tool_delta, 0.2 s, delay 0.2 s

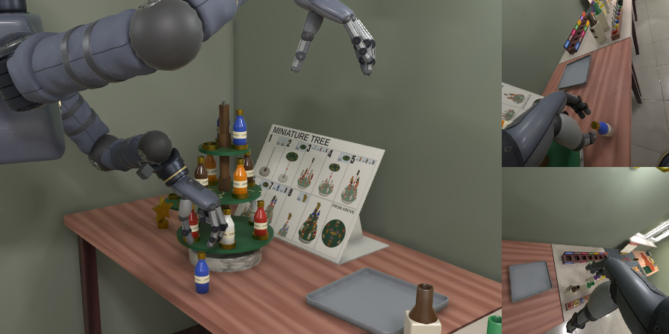R 137 115 1090, 0 100 0, 100 0 -9, 96, tips 15 -12 123, 21 106 124, 4 106 125, -13 107 122, -28 104 102. L -108 507 1284, 0 100 0, -97 0 24, 32, tips 15 -23 125, 24 -70 125, 7 -70 125, -10 -40 66, -22 -39 60. Base. Camera 1409, 0 26 97, 100 0 0

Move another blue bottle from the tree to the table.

R501500500t500500500 L497500497500500500501t500500500i500500500m500500500r500500500l500500500
